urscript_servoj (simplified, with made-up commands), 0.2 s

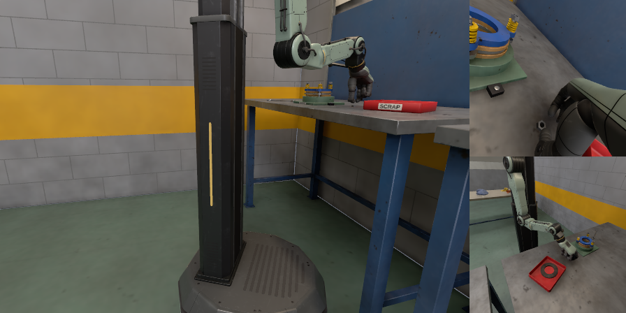R joints -50 1 103 4 -65 -6, 386 411 876, 2 3 -100, 57 82 3, 14, tips 22 32 129, 23 79 130, 8 52 89, -14 48 79. Torso joints 746. Base. Camera 151 -890 942, -24 94 -26, 97 25 1
servoj([-0.8697, 0.0125, 1.8055, 0.0639, -1.1412, -0.1002])
rq_move(224)
set_thumb([0.022, 0.032, 0.129])
set_index([0.023, 0.079, 0.130])
set_middle([0.008, 0.052, 0.089])
set_ring([-0.014, 0.048, 0.079])
set_torso([0.746])
set_base([0.000, 0.000, 0.0000])

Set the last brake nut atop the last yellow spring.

servoj([-0.8708, 0.0123, 1.8046, 0.0633, -1.1393, -0.0994])
set_thumb([0.022, 0.033, 0.129])
set_middle([0.008, 0.052, 0.088])
set_base([0.000, 0.000, -0.0002])
